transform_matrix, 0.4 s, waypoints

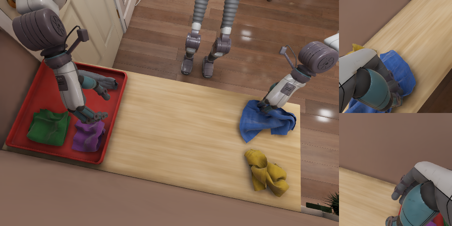R 810 -400 186, -5 43 -90, 100 0 -6, 38, tips 21 28 153, 29 87 155, 6 87 155. L 653 204 21, 0 0 -100, -91 41 0, 0, tips 21 -47 155, 30 -62 155, 9 -61 155. Base. Camera 980 -177 765, -29 -1 -96, -14 99 3
right matrix: 0.023 0.998 -0.053 0.810 0.904 0.002 0.427 -0.400 0.426 -0.057 -0.903 0.186; gripper: 0.038; thumb: 0.021 0.028 0.153; index: 0.029 0.087 0.155; middle: 0.006 0.087 0.155
left matrix: -0.413 -0.911 0.003 0.653 -0.911 0.413 -0.003 0.204 0.001 -0.003 -1.000 0.021; gripper: 0.000; thumb: 0.021 -0.047 0.155; index: 0.030 -0.062 0.155; middle: 0.009 -0.061 0.155
base: 0.000 0.000 0.000

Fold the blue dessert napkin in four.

right matrix: 0.019 0.998 -0.058 0.811 0.908 0.007 0.418 -0.401 0.418 -0.061 -0.907 0.186; thumb: 0.022 0.028 0.153; index: 0.029 0.088 0.154; middle: 0.006 0.088 0.155
left matrix: -0.414 -0.910 0.004 0.656 -0.910 0.414 -0.002 0.202 0.000 -0.005 -1.000 0.037; thumb: 0.026 -0.087 0.136; index: 0.028 -0.037 0.142; middle: 0.007 -0.048 0.148
